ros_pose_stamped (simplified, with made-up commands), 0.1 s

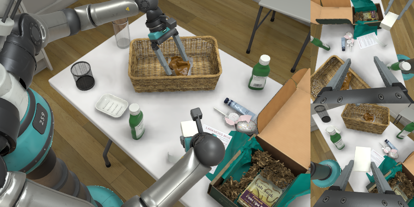R 447 61 219, -5 61 -79, 100 8 0, 53. L 418 327 256, 38 -39 -84, -73 -69 0, 72. Camera 352 -402 1029, -1 59 -80, 100 -4 -4
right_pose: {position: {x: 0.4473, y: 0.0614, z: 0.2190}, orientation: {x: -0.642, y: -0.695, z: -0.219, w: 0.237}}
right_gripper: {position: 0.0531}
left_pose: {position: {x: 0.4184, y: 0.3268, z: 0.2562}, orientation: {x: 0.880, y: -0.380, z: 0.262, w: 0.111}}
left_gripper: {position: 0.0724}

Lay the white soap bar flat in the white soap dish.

right_pose: {position: {x: 0.4471, y: 0.0614, z: 0.2195}, orientation: {x: -0.642, y: -0.695, z: -0.220, w: 0.238}}
right_gripper: {position: 0.0437}
left_pose: {position: {x: 0.4231, y: 0.2848, z: 0.2562}, orientation: {x: 0.848, y: -0.448, z: 0.253, w: 0.131}}
